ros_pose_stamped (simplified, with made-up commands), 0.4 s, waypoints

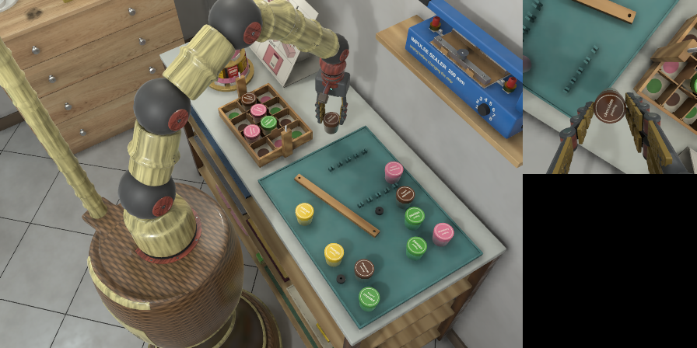R 656 -109 964, 1 -1 -100, -27 96 -1, 52. Base. Camera -272 -652 2199, 42 40 -82, 60 -80 -8
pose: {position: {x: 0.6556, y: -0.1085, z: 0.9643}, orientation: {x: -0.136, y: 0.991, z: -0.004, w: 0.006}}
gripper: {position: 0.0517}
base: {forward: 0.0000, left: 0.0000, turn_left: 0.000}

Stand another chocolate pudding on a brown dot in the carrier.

pose: {position: {x: 0.6016, y: 0.0358, z: 0.9762}, orientation: {x: -0.136, y: 0.991, z: -0.001, w: 0.002}}
gripper: {position: 0.0482}
base: {forward: 0.0000, left: -0.0001, turn_left: 0.000}
